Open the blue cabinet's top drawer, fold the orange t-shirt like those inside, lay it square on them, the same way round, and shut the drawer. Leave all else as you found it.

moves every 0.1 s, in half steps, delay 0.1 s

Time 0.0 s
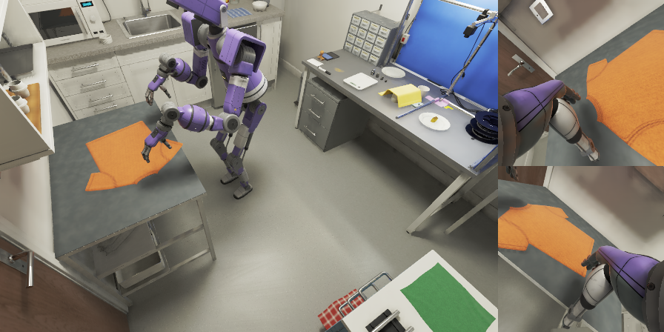C549 R373713565500600500419500441096t515488623i521606624m504606625r487607622e421715626 L393715460500600500581500559096t515512623i521394624m504394625r487393622e475701496

hold
B501501502
B503505508
B506510517
B509515526
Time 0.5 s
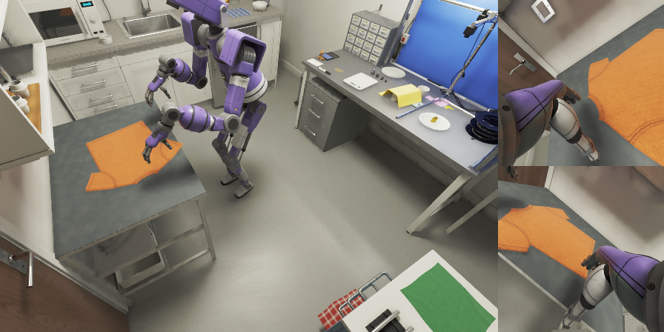C549 R373713562500600500420500440096t515488623i521606624m504606625r487607622e421715624 L395715457500600500580500560096t515512623i521394624m504394625r487393622e476701495

B511520534
B513524541
B515528547
B517531553
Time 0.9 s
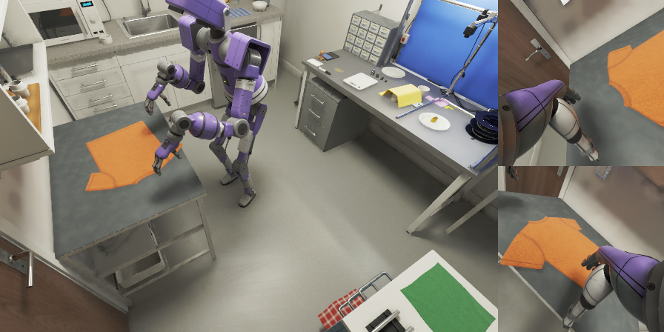C549 R378713540500600500427500431096t515488623i521606624m504606625r487607622e419715609 L411715439500600500573500569096t515512623i521394624m504394625r487393622e486701486

B519534559
B519535561
B520538564
B521539566
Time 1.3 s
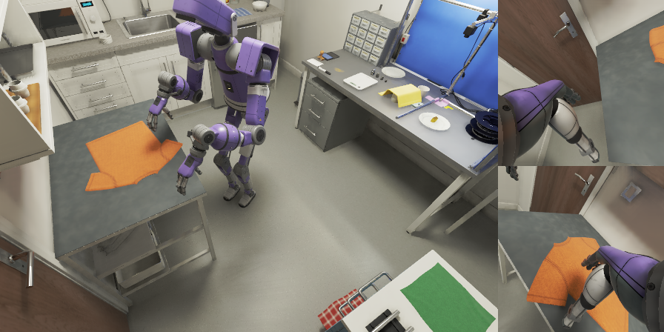C549 R390713507500600500441500420096t515488623i521606624m504606625r487607622e418715583 L441715413500600500559500580096t515512623i521394624m504394625r487393622e506701474

B521538565
B520538565
B519537563
B518534558
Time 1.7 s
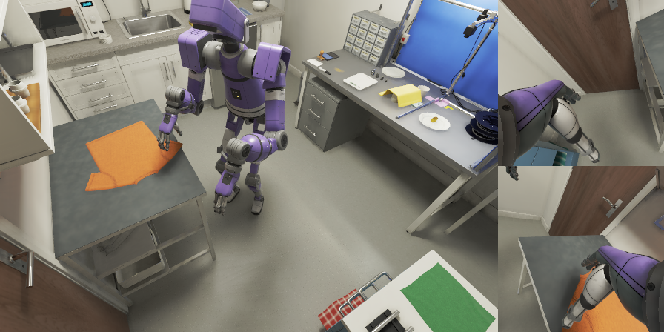C549 R411713472500600500458500409096t515488623i521606624m504606625r487607622e423715553 L479715390500600500542500591096t515512623i521394624m504394625r487393622e531701463

B517532554
B516528548
B514525543
B512520535
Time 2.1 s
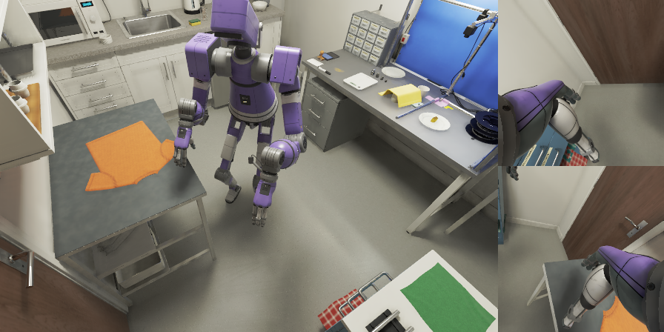C549 R433713449500600500472500404096t515488623i521606624m504606625r487607622e432715529 L513715379500600500528500596096t515512623i521394624m504394625r487393622e553701458

B509515527
B506511519
B503506511
B502503505
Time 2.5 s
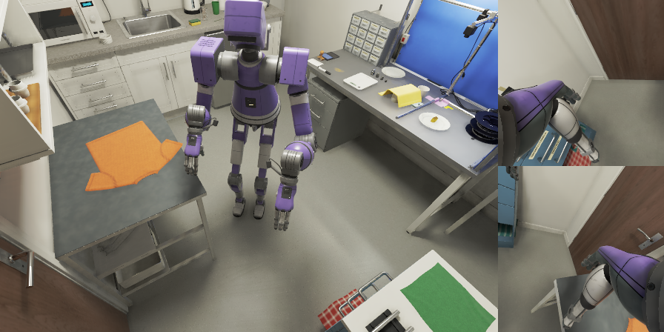C549 R444713439500600500480500402096t515488623i521606624m504606625r487607622e438715517 L529715375500600500520500598096t515512623i521394624m504394625r487393622e565701457

B502504507
B505508514
B508513522
B510519530
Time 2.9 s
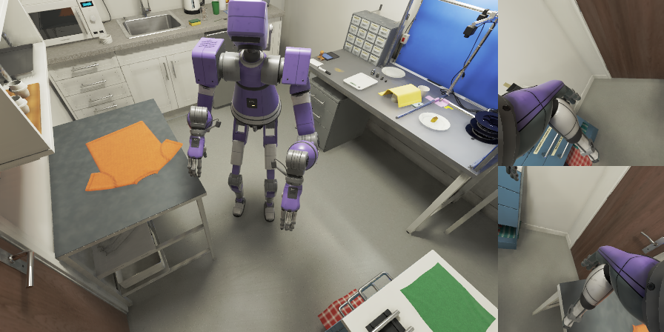C549 R448713436500600500483500401096t515488623i521606624m504606625r487607622e440715514 L535715374500600500517500598096t515512623i521394624m504394625r487393622e568701457

B512523538
B514527545
B515530549
B516533553
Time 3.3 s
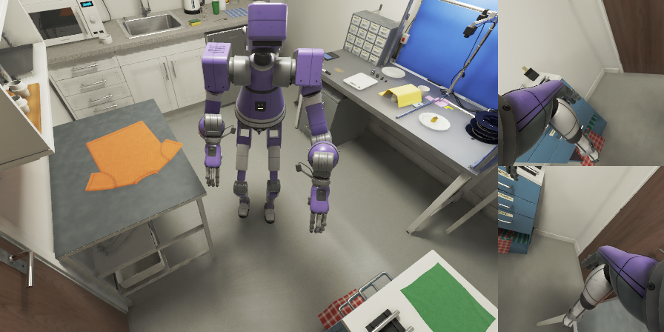C549 R469713422500600500495500400096t515488623i521606624m504606625r487607622e450715500 L563715371500600500505500600096t515512623i521394624m504394625r487393622e584701458

B518535558
B518536560
B519538562
B519539563
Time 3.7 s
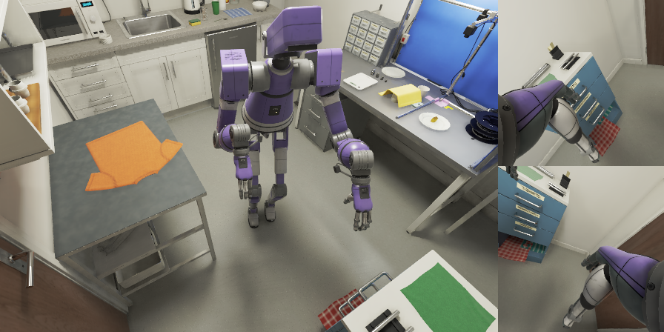C549 R501713407500600500512500401096t515488623i521606624m504606625r487607622e469715481 L603715373500600500488500599096t515512623i521394624m504394625r487393622e608701462

B519538563
B518537560
B518536559
B517533555
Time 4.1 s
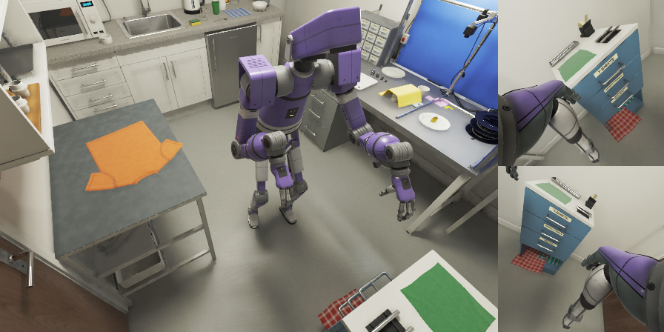C549 R539713397500600500531500405096t515488623i521606624m504606625r487607622e493715464 L644715384500600500469500595096t515512623i521394624m504394625r487393622e633701472

B515530551
B514528546
B512524540
B510520532
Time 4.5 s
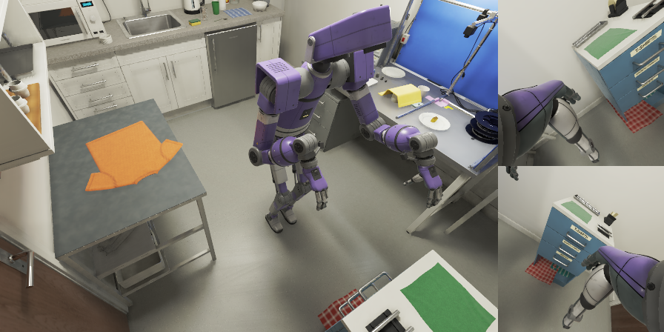C549 R569713395500600500545500411096t515488623i521606624m504606625r487607622e514715453 L675715397500600500455500590096t515512623i521394624m504394625r487393622e651701483

B508515524
B506510517
B503505509
hold
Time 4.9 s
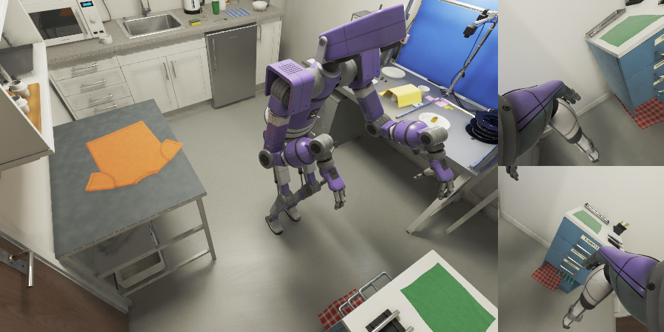C549 R583713395500600500551500414096t515488623i521606624m504606625r487607622e526715450 L689715405500600500449500586096t515512623i521394624m504394625r487393622e660701490

hold
hold
hold
hold
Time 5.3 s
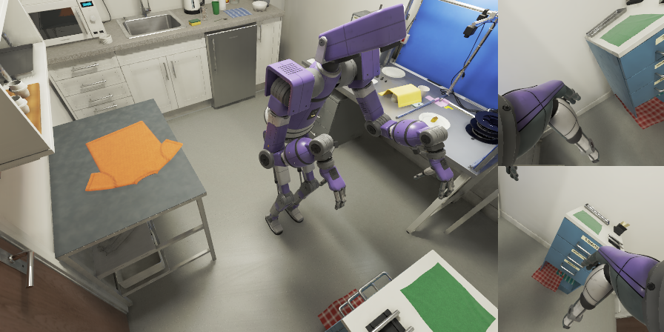C549 R582713396500600500551500414096t515488623i521606624m504606625r487607622e527715450 L689715405500600500449500586096t515512623i521394624m504394625r487393622e661701490

R506506487495500498500t500505501i500495501m500494500r500495500
R511514474489500494500t500511501i500489501m500489500r500489500
R514518466486500493500t500511501i500488501m500488500r500488500
R517520461485500491500t500513500i500488500m500488500r500488500
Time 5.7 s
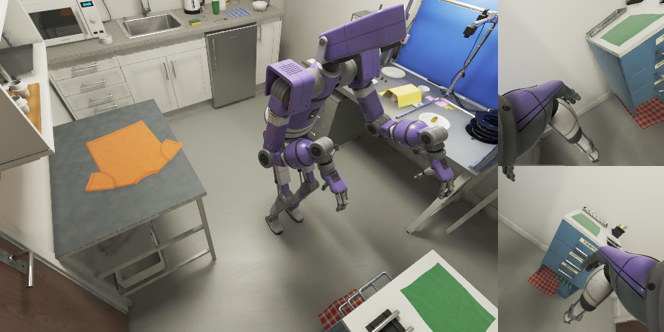C549 R584715392503600495551494414087t515496624i521597626m504598625r488598622e526715451 L689715405500600500449500586096t515512623i521394624m504394625r487393622e661701490

R521524455483500490500t500512500i500489500m500488500r500488500
R521526451480502489500t500512500i500489500m500488500r500488500
R522528448478502487500t500512500i500489500m500488500r500488500
R525530445478500487500t500511500i500489500m500488500r500488500
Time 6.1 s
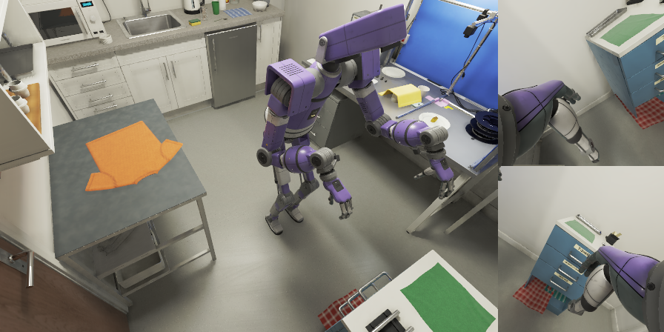C549 R589720381510598482549480415057t515511624i521583626m504583625r488583622e524715453 L689715405500600500449500586096t515512623i521394624m504394625r487393622e661701490

R527530444478500487500t500509500i500495500m500495500r500495500
R526530442477502486500t500502500i500495500m500495500r500495500
R527532439474502484500t500502500e503500497
R527532439475500486500t500502499i500496499e495496483
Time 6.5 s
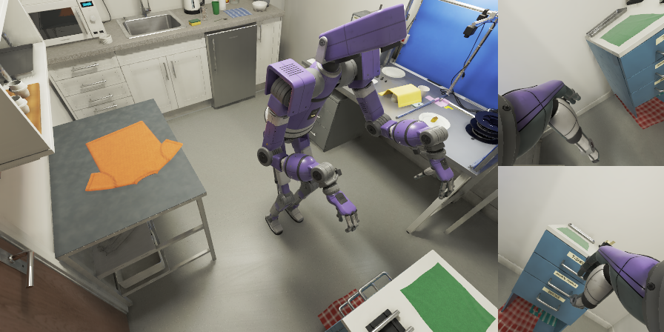C549 R595726368519592467546462420039t515519624i521574626m504574625r488574622e525715454 L689715405500600500449500586096t515512623i521394624m504394625r487393622e661701490

R527534438475500486500t501512498i500492499m500496499e508498482
R527532438475500486500t500501500i500499500m500499500e532504494
R525532440477500486500i500502501
R525528445477502486500m500502500
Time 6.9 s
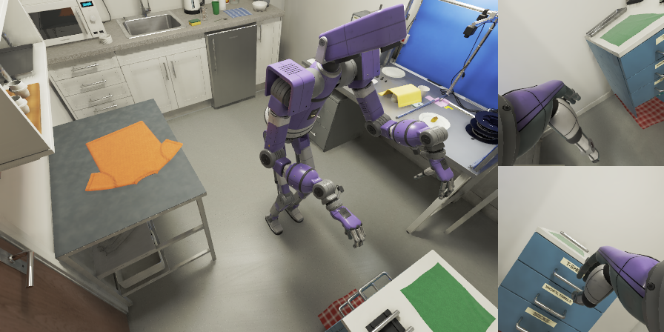C549 R601733354528583451541444429030t515525624i521569625m504571625r488573622e528715451 L689715405500600500449500586096t515512623i521394624m504394625r487393622e661701490

R524528447478502487500i500502500m500501500
R525528449480500489500
R522526452481500490500
R520524458484500492500
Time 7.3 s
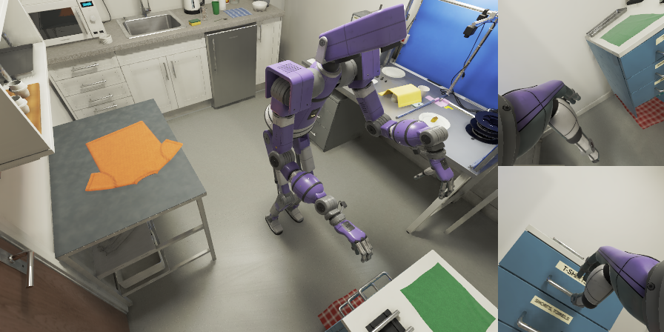C549 R607739342535571439535430438035t515522624i521572625m504572625r488572622e538715448 L689715405500600500449500586096t515512623i521394624m504394625r487393622e661701490

R517520463485500491500
R513516469488502492500
R508510484
R502502495497500499500
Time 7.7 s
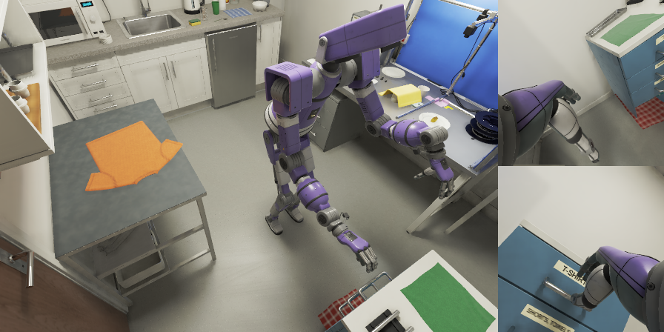C549 R610742334538563432530422445035t515522624i521572625m504572625r488572622e548713442 L689715405500600500449500586096t515512623i521394624m504394625r487393622e661701490

hold
R500500500
R501504497
R504518483
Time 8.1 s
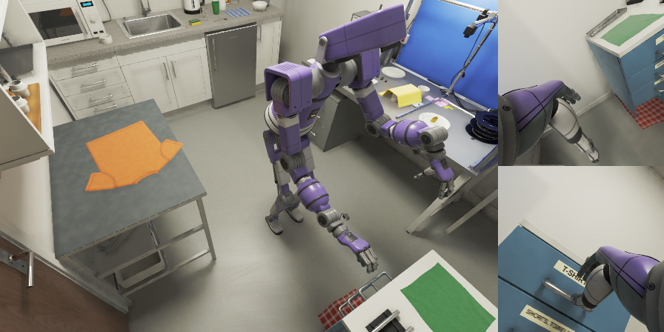C549 R611743334539562432530422446035t515522624i521572625m504572625r488572622e549712442 L689715405500600500449500586096t515512623i521394624m504394625r487393622e661701490

R508534471
R513536469
R514530471
R512522476
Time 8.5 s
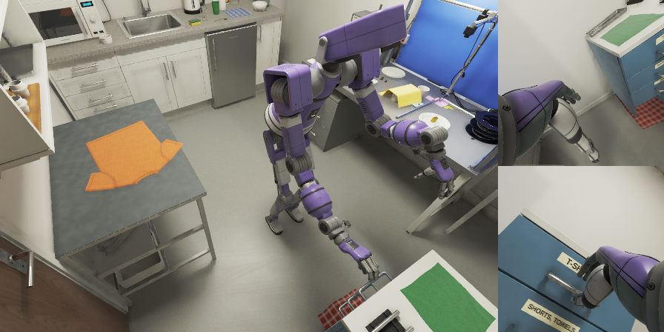C549 R613749328539562432530421446035t515522624i521572625m504572625r488572622e554709434 L689715405500600500449500586096t515512623i521394624m504394625r487393622e661701490

R511518480
R508514484
R506510489
hold
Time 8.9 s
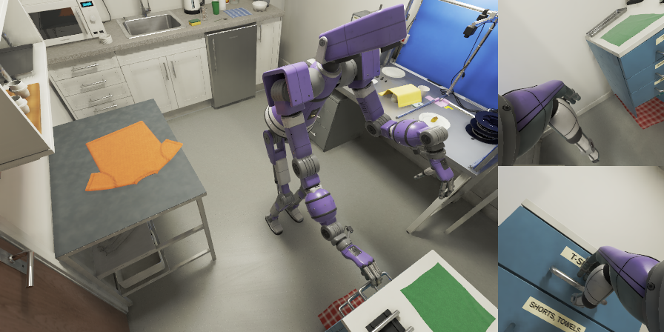C549 R615753324539562432530421446035t515522624i521572625m504572625r488572622e559702424 L689715405500600500449500586096t515512623i521394624m504394625r487393622e661701490

hold
hold
hold
Rt500503500i500497500m500497500r500497500
Rt500505500i500495500m500495500r500495500
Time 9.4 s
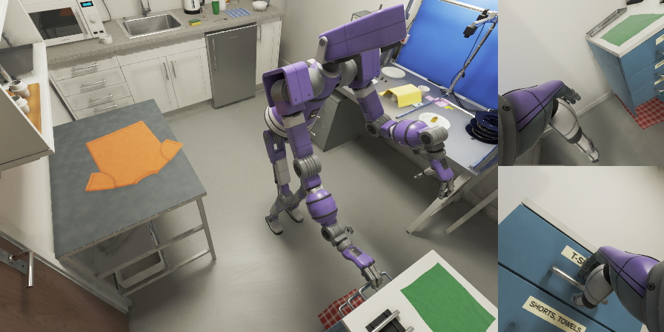C549 R615753324539562432530422446035t515522624i521572625m504572625r488572622e560700422 L689715405500600500449500586096t515512623i521394624m504394625r487393622e661701490

Ri500495500m500495500r500495500
Rt500504500i500495500m500495500r500495500
Rt500504500i500495500m500495500r500495500
Rt500504500i500495500m500495500r500495500
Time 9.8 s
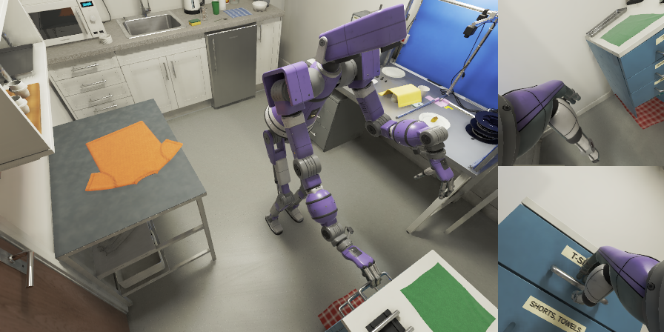C549 R615753324539562432530422446024t515527624i521566625m504566625r488566622e560700422 L689715405500600500449500586096t515512623i521394624m504394625r487393622e661701490

Rt500504500i500494500m500495500r500495500
Rt500504500i500494500m500495500r500495500
Rt500504500i500494500m500495500r500495500
Rt500504500i500494500m500495500r500495500
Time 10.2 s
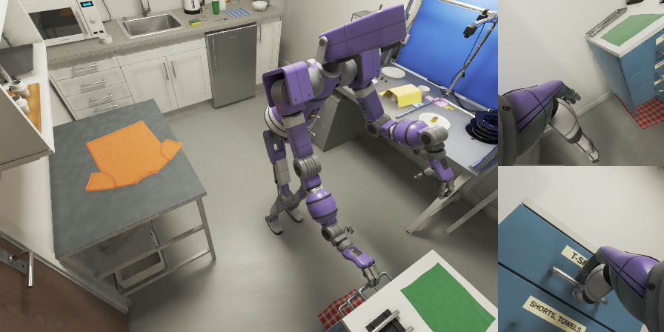C549 R615753324539562432530422446012t515532624i521559626m504559625r488560622e560700422 L689715405500600500449500586096t515512623i521394624m504394625r487393622e661701490

Rt500504500i500499500m500499500r500494500
Rt500507498i500494498m500498499r500498499
Rt502522491i499486494m500494496r500495498
Rt504534483i498478490m501489495r501493497
Rt505536480i498476488m501488494
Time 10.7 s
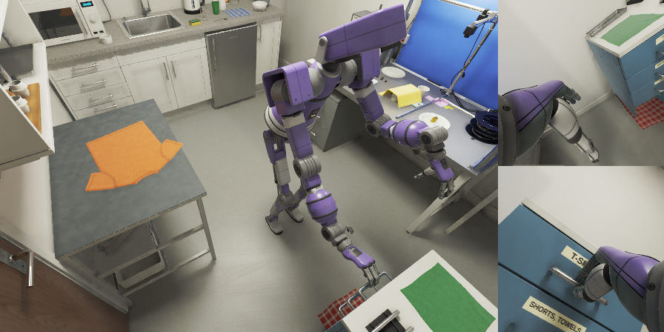C549 R615753324539562432531422446007t515535624i521557626m504558625r487557622e560700422 L689715405500600500449500586096t515512623i521394624m504394625r487393622e661701490

Rt505536481i497476488m501487494
Rm500488494r501493497
hold
hold
R496500506
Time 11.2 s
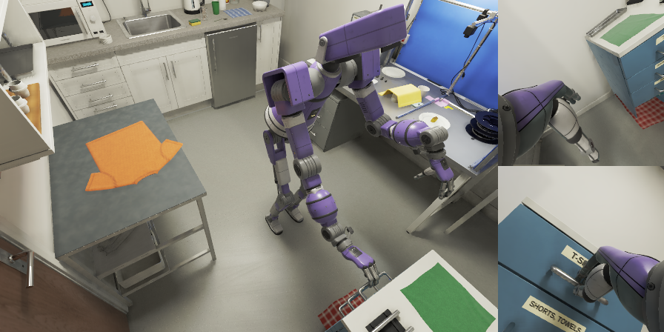C549 R615753324538562432531422446005t516536624i522556626m504557625r487557622e560700422 L689715405500600500449500586096t515512623i521394624m504394625r487393622e661701490

R494500511
R490500519
R486500525
R482500531
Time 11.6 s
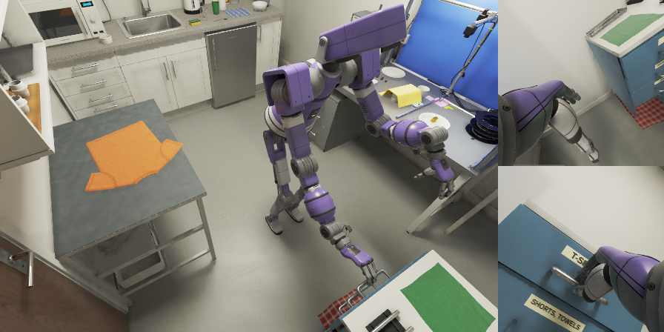C549 R614753327538562432531422446005t516536624i522556626m504557625r487557622e558703426 L689715405500600500449500586096t515512623i521394624m504394625r487393622e661701490

R480500536
R476500542
R474500547
R473500550
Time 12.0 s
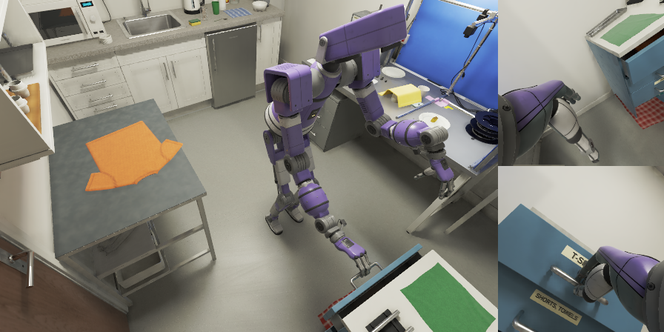C549 R609753334538562432531422446005t516536624i522556626m504557625r487557622e553710437 L689715405500600500449500586096t515512623i521394624m504394625r487393622e661701490

R473500550
R473500550
R471500551
R471500551
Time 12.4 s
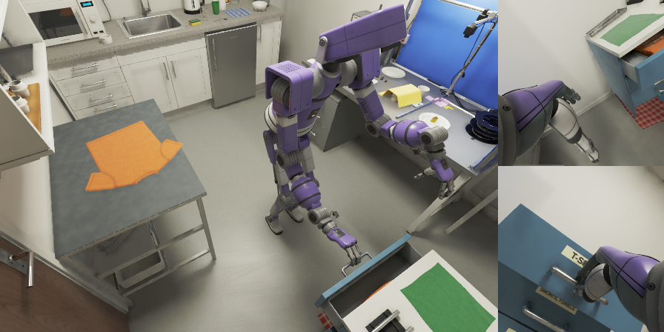C549 R604753345538562432531422446005t516536624i522556626m504557625r487557622e546715449 L689715405500600500449500586096t515512623i521394624m504394625r487393622e661701490

R471500551
R473500550
R472500548
R472500548
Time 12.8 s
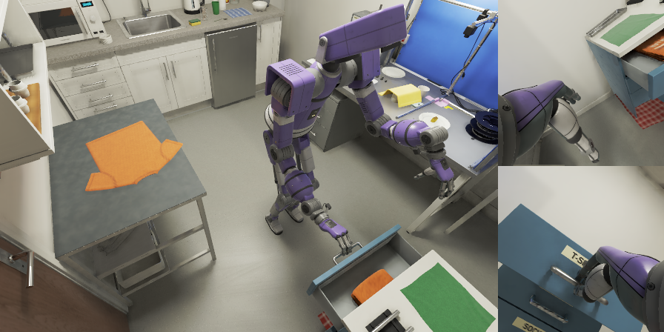C549 R598753355538562432531422446005t516536624i522556626m504557625r487557622e540717460 L689715405500600500449500586096t515512623i521394624m504394625r487393622e661701490

R472500548
R474500547
R474500547
R476500542
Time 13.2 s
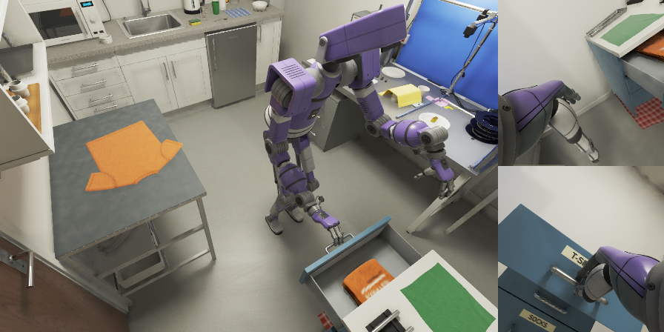C549 R592753366538562432531422446005t516536624i522556626m504557625r487557622e534716471 L689715405500600500449500586096t515512623i521394624m504394625r487393622e661701490

R478500537
R481500533
R482500529
R486500523
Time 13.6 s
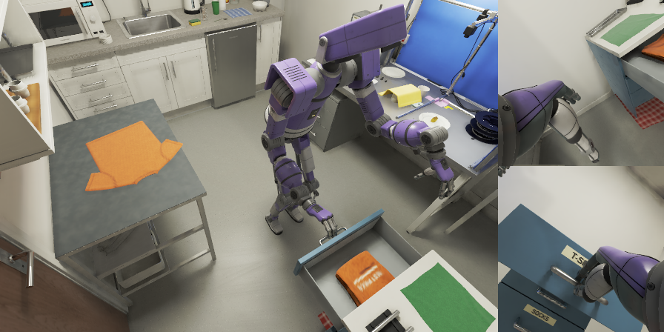C549 R588753373538562432531422446005t516536624i522556626m504557625r487557622e530715479 L689715405500600500449500586096t515512623i521394624m504394625r487393622e661701490

R488500518
Ri497476488m501489495r501492497
R495498504
hold
